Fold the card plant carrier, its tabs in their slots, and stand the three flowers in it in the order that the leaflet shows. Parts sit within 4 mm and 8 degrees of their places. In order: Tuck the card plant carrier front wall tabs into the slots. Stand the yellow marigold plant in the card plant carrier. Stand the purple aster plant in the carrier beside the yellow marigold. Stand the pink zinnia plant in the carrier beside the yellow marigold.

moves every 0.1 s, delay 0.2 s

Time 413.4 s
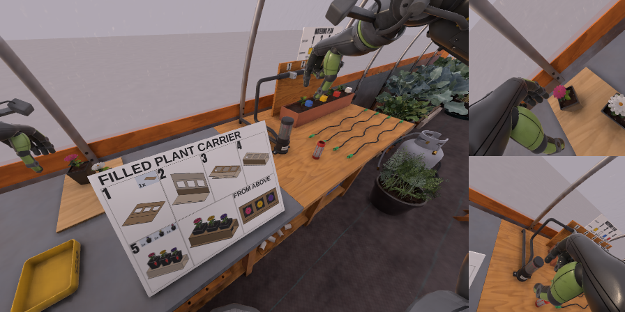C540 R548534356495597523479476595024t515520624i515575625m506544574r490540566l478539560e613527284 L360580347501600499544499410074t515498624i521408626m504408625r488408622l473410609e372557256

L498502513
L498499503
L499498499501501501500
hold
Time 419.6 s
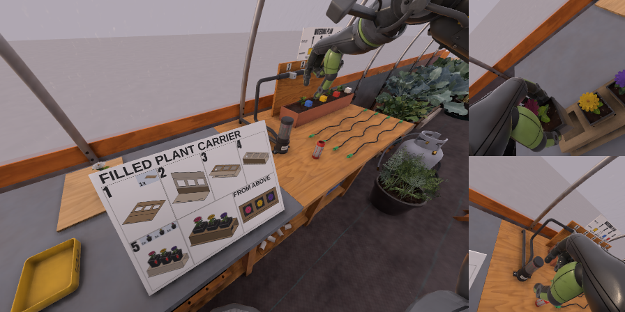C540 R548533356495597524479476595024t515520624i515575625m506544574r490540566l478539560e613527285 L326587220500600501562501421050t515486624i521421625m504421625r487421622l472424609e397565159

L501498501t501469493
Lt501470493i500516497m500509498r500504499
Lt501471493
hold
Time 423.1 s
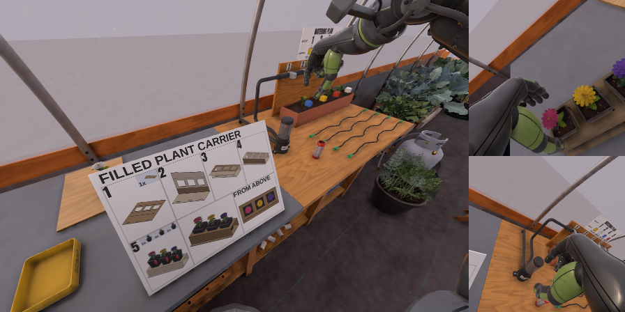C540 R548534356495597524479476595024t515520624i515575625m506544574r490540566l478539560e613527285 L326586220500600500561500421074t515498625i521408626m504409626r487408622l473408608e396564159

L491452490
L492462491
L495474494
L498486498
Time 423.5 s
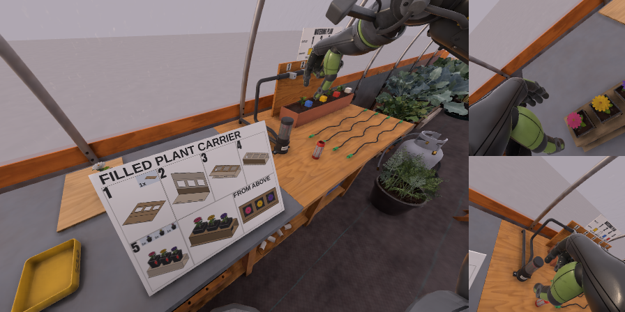C540 R548534356495597524479476595024t515520624i515575625m506544574r490540566l478539560e613527285 L323566215500600500561500421074t515498625i521408626m504409626r487408622l473408608e391556164

hold
hold
hold
hold
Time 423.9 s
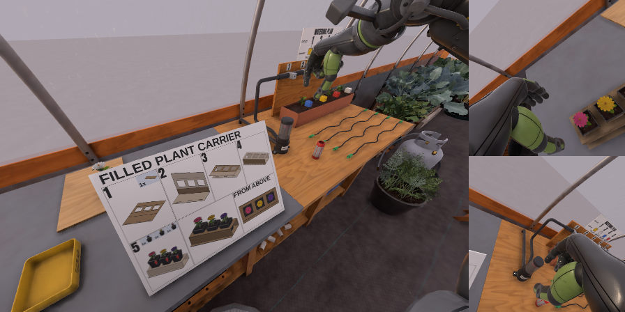C540 R548534356495597524479476595024t515520624i515575625m506544574r490540566l478539560e613527285 L322563215500600500561500421074t515498625i521408626m504409626r487408622l473408608e390554165

hold
hold
hold
hold
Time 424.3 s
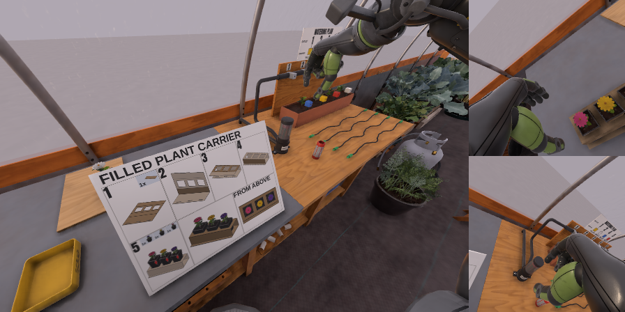C540 R548534356495597524479476595024t515520624i515575625m506544574r490540566l478539560e613527285 L322563215500600500561500421074t515498625i521408626m504409626r487408622l473408608e390554164

hold
hold
hold
hold
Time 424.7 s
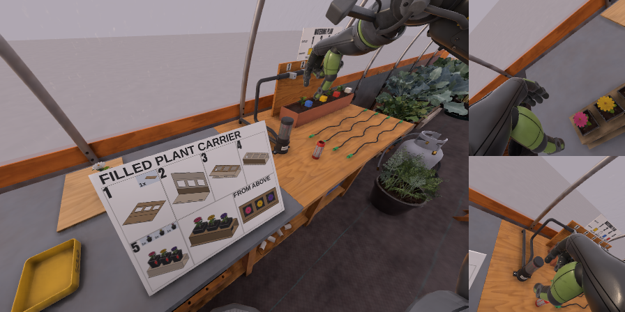C540 R548534356495597524479476595024t515520624i515575625m506544574r490540566l478539560e613527285 L322563215500600500561500421074t515498625i521408626m504409626r487408622l473408608e390554164

done
